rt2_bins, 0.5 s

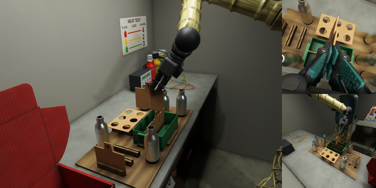R 733 -89 262, 49 -21 -84, -41 -91 -1, 3. Camera 736 672 555, 7 -92 -39, -100 -5 -6

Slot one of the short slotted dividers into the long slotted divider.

0 96 92 112 128 128 128 255
